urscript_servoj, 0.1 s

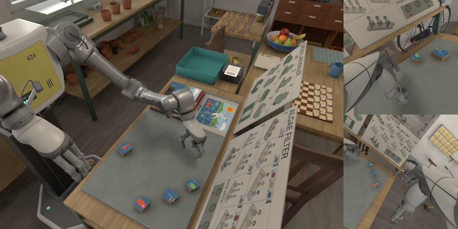R joints 73 66 -38 129 -107 102 -108, 486 -178 342, 0 0 -100, 100 0 0, 104, tips 9 -10 133, 25 112 135, 7 113 135, -11 113 131. L joints 30 23 -15 98 36 -79 21, 698 186 66, -7 -26 -96, -97 24 0, 36, tips 13 -15 126, 16 -87 128, 7 -47 80, -11 -43 71. Torso joints 771. Base. Camera 874 -339 835, -32 63 -70, 89 46 1
servoj([1.2693, 1.1487, -0.6579, 2.2571, -1.8748, 1.7746, -1.8874]) # right
rq_move(0) # right
set_thumb([0.009, -0.010, 0.133]) # right
set_index([0.025, 0.112, 0.135]) # right
set_middle([0.007, 0.113, 0.135]) # right
set_ring([-0.011, 0.113, 0.131]) # right
servoj([0.5303, 0.3950, -0.2650, 1.7080, 0.6349, -1.3722, 0.3680]) # left
rq_move(166) # left
set_thumb([0.013, -0.015, 0.126]) # left
set_index([0.016, -0.087, 0.128]) # left
set_middle([0.007, -0.047, 0.080]) # left
set_ring([-0.011, -0.043, 0.071]) # left
set_torso([0.771])
set_base([0.000, 0.000, 0.0000])

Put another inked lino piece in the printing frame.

servoj([1.2686, 1.1493, -0.6573, 2.2569, -1.8740, 1.7737, -1.8878]) # right
servoj([0.6420, 0.3695, -0.3159, 1.5372, 0.7570, -1.3110, 0.2044]) # left
rq_move(167) # left
set_thumb([0.014, -0.015, 0.126]) # left
set_base([0.000, 0.000, -0.0003])
